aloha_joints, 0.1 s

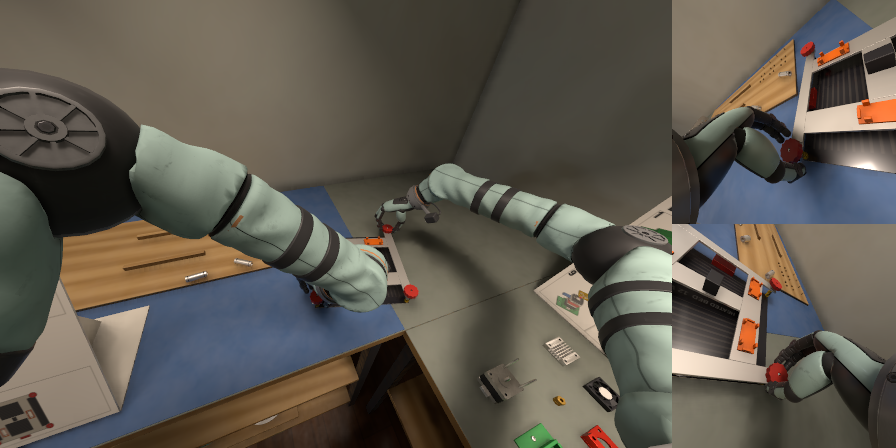R joints 75 68 -65 76 126 -60 -20, 628 -287 46, 0 0 -100, 63 77 0, 24, tips 12 21 105, 21 57 105, 5 58 105. L joints 134 11 -114 98 117 -87 170, 448 -54 47, 0 1 -100, -81 -59 0, 41, tips 13 -13 104, 20 -66 105, 6 -67 105. Torso joints 181. Base. Head -12 30. Camera 192 -22 483, 72 -18 -67, -20 -98 4
[2.338, 0.185, -1.997, 1.708, 2.050, -1.510, 2.968, 0.51, 0.013, -0.013, 0.104, 0.020, -0.066, 0.105, 0.006, -0.067, 0.105, 1.317, 1.189, -1.133, 1.319, 2.191, -1.043, -0.340, 0.29, 0.012, 0.021, 0.105, 0.021, 0.057, 0.105, 0.005, 0.058, 0.105, 0.181, 0.000, 0.000, 0.000, -0.211, 0.523]

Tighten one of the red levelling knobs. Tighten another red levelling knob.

[2.338, 0.187, -1.998, 1.714, 2.047, -1.507, 2.971, 0.51, 0.013, -0.013, 0.104, 0.020, -0.066, 0.105, 0.006, -0.067, 0.105, 1.318, 1.190, -1.133, 1.321, 2.191, -1.043, -0.339, 0.11, 0.014, 0.037, 0.100, 0.019, 0.048, 0.103, 0.005, 0.050, 0.103, 0.181, 0.000, 0.000, 0.000, -0.211, 0.523]
